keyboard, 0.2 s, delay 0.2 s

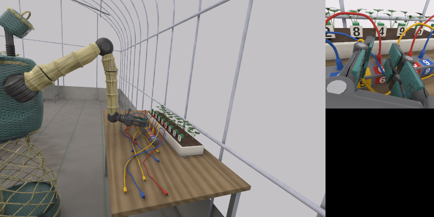R -98 401 1208, 99 11 4, 2 20 -98, 30. Base. Camera 498, 2 23 97, 100 -10 0

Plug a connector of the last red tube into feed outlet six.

> a7 r7 i6 q1 j6 x1
